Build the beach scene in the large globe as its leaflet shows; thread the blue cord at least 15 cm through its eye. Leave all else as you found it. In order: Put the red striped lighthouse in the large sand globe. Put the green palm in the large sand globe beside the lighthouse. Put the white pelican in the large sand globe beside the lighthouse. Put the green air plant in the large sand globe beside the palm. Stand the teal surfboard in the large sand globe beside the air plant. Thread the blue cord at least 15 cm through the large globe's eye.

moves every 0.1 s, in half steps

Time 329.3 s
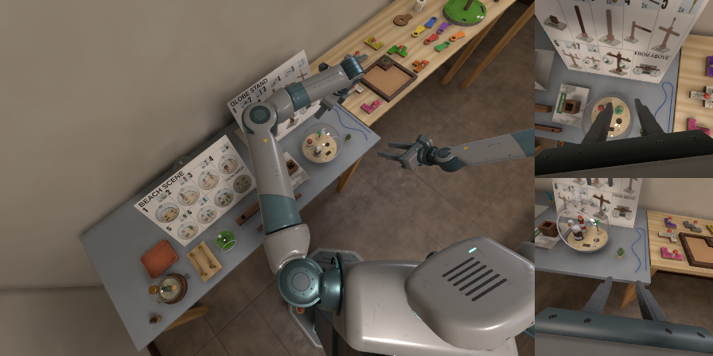C568 R601748379454571553576500565054e685637323 L535724413477596516555500584050e478654353

R461506527500504500500e478532524 L357476471495466493500e391490462
R449508536500504500500e467540532 L356476473495464493500
R440510545500506500500e463548535 L357476471495464493500
R434510547e458552536 L357474471497466494500
R434510547500506500500e456556535 L357474471497466494500
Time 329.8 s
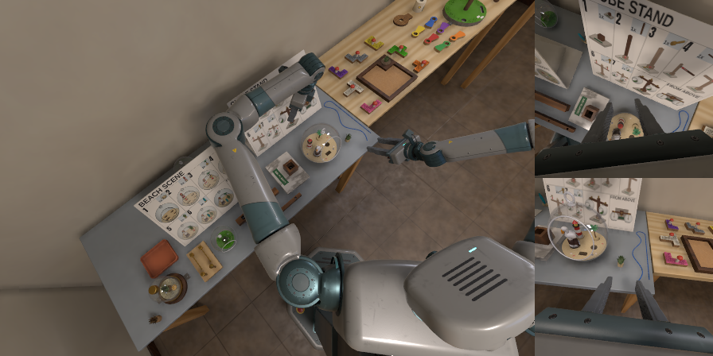C568 R592750386455571555578501563054e679644328 L506720408479598507532500595050e455652343

R434510547e455552533 L358474472498466492500
R438510544502506501500 L358476472498466492500
R445510539 L360476473499466493500
R456506531502504501500 L360474473499466493500
R471502521 L360474473499466493500
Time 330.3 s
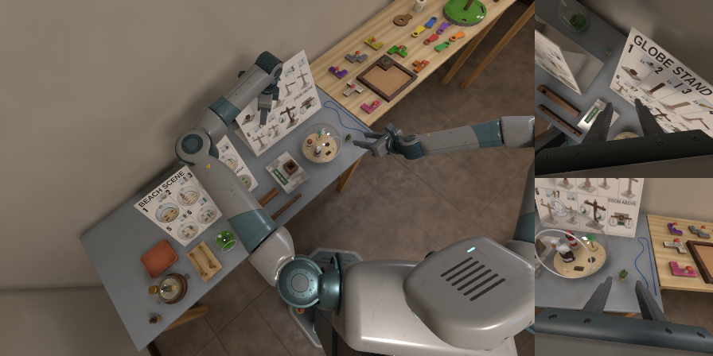C568 R579753396457571556580500560054e670651334 L474715403485599501507500600050e436652331

R485500508500502500500 L360474473499466493500e440498443
L360474473499466493500e447496447
L362474474501466494500e451494447
L364478475501466494500
L368484475501466494500
